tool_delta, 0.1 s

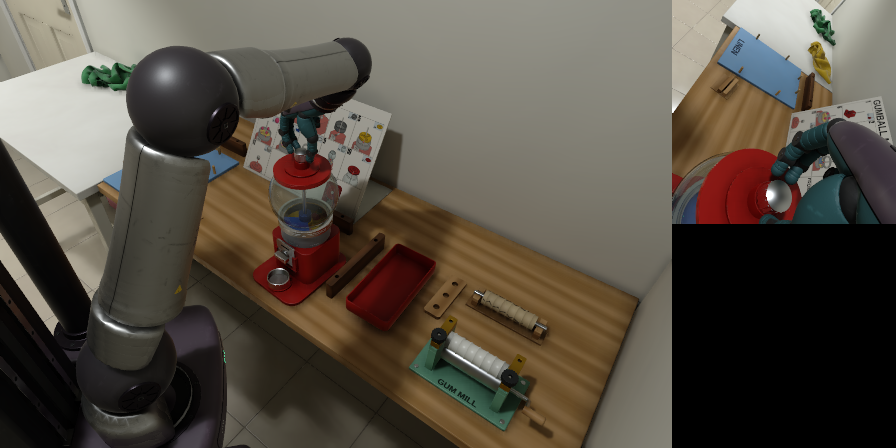R -67 500 770, 1 100 0, -66 0 75, 34, tips 15 22 124, 24 71 125, 7 72 125, -10 40 66, -21 39 60. Base. Camera 823, 0 67 74, 100 0 0

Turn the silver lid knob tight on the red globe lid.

R499499501499501466494t500505500i500495500m500495500r500500499l500500500 B500500500
